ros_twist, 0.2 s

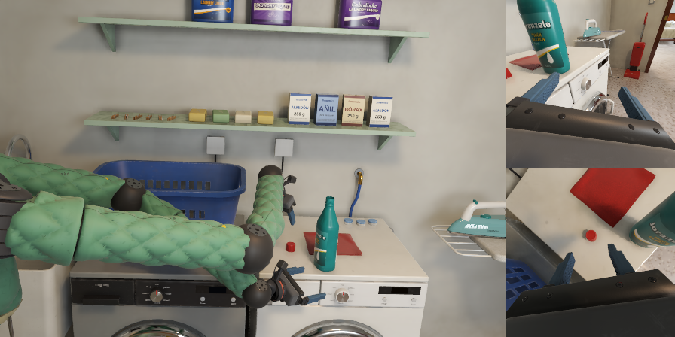R 1076 -157 150, 50 7 -86, 13 -99 0, 62. L 945 -385 34, 96 -25 -10, -27 -92 -29, 110. Camera -181 -1146 786, 71 65 -27, 68 -73 4

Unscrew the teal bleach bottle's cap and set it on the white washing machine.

finished: true
